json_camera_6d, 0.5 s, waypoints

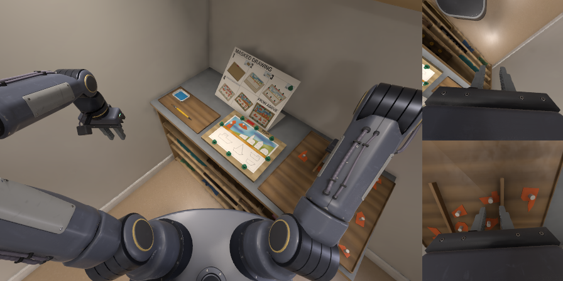R 541 102 778, 0 56 83, -70 -59 40, 28. L -336 -16 608, 0 56 83, -100 0 -1, 30. Base. Head 0 56. Camera 768, 0 -56 -83
{"right": {"position": [0.541, 0.102, 0.778], "rotation": [-0.710, 0.584, -0.394, -0.704, -0.589, 0.396], "gripper": 0.028}, "left": {"position": [-0.336, -0.016, 0.608], "rotation": [0.005, 0.827, -0.562, -1.000, 0.002, -0.005], "gripper": 0.030}, "base": [0.000, 0.000, 0.000], "head": [0.001, 0.976]}

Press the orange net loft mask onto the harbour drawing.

{"right": {"position": [0.626, 0.146, 0.751], "rotation": [-0.552, 0.691, -0.466, -0.834, -0.456, 0.310], "gripper": 0.028}, "left": {"position": [-0.336, -0.016, 0.608], "rotation": [0.005, 0.828, -0.561, -1.000, 0.002, -0.006], "gripper": 0.030}, "base": [0.000, 0.000, 0.000], "head": [0.002, 0.976]}
